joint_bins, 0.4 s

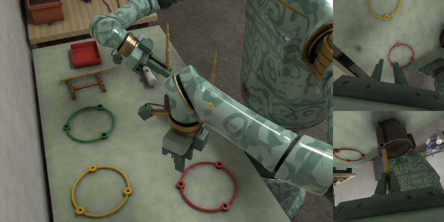R joints 84 14 -75 70 -103 135 35, 414 -18 201, -77 29 -57, -35 -93 1, 11. L joints 100 66 -85 118 132 -116 50, 434 308 204, 0 0 -100, -65 -76 1, 28. Torso joints 285. Base. Camera 546 719 793, -12 -69 -71, -98 18 0

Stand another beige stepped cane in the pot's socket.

126 127 127 126 128 126 126 0 128 128 128 128 128 128 128 65 128 128 128 128
